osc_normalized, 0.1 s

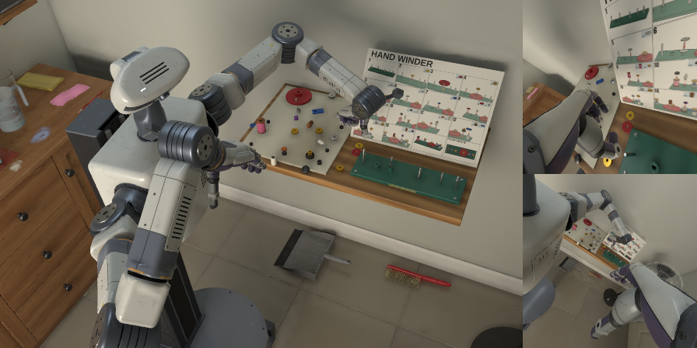R 299 -118 458, -1 0 -100, 18 98 0, 96, tips 15 -12 123, 21 106 124, 4 106 125, -13 107 122, -28 104 102. L 420 516 111, 7 6 -100, 65 -76 0, 25, tips 16 -19 108, 16 -74 107, 6 -43 75, -10 -40 66, -22 -39 59. Base. Camera 680 -744 1186, -32 64 -70, 93 36 -9

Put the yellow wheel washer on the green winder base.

[0.000, 0.000, 0.000, 0.000, 0.000, 0.000, -1.00, 0.000, 0.000, 0.000, 0.000, 0.000, 0.000, 0.000, 0.000, 0.000, 0.000, 0.000, 0.000, 0.000, 0.000, 0.000, -0.008, 0.049, -0.052, 0.005, -0.001, 0.063, 0.57, 0.003, -0.017, -0.008, 0.000, 0.000, 0.000, 0.000, 0.000, 0.000, 0.000, 0.000, 0.000, 0.000, 0.000, 0.000, 0.000, 0.000, 0.000]
